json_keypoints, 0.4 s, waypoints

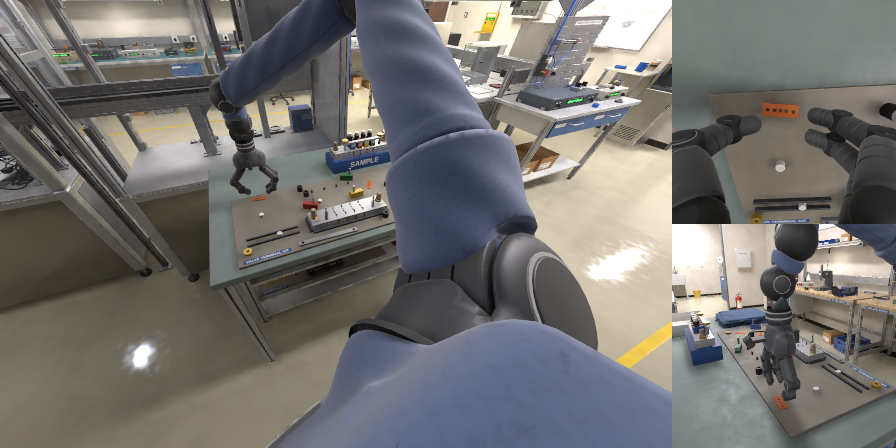R 827 -411 49, 0 0 -100, -54 -84 0, 54, tips 0 -39 163, 15 37 164, -15 38 164. Base. Head -48 44. Camera 111 -67 586, 48 -53 -70, -74 -67 0
{"arm": {"points": [827.5, -411.3, 169.2, 847.2, -380.1, 49.2, 807.3, -442.5, 49.3], "thumb": [0.0, -38.9, 163.2], "index": [15.2, 37.4, 164.4], "middle": [-15.2, 37.7, 164.4]}, "base": [0.0, 0.0, 0.000], "head": [-0.839, 0.766]}

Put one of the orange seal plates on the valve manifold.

{"arm": {"points": [834.4, -406.5, 134.3, 854.7, -375.2, 14.3, 813.2, -437.1, 14.3], "thumb": [0.0, -39.0, 163.1], "index": [15.2, 37.6, 164.3], "middle": [-15.2, 38.0, 164.5]}, "head": [-0.838, 0.766]}
